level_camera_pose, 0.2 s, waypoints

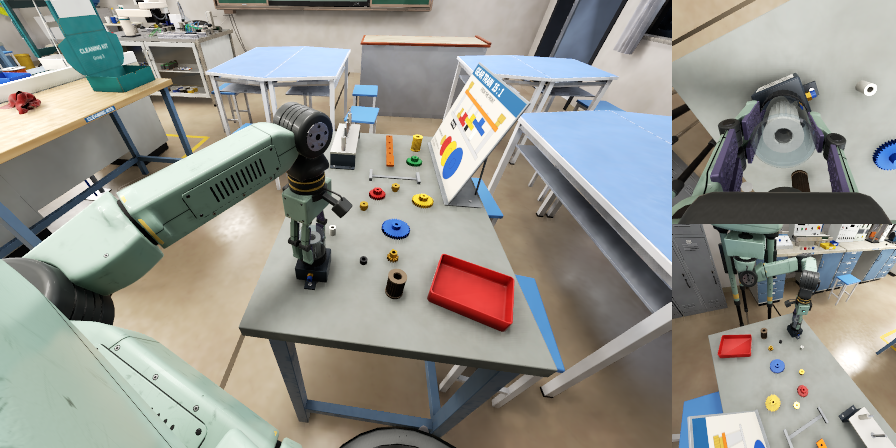R -51 408 393, 0 100 0, 51 0 86, 54. Base. Camera 494, 0 67 74, 100 0 0
R487602348500600500551500586054 B500500500

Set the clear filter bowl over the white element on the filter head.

R488602348500600500586500551045
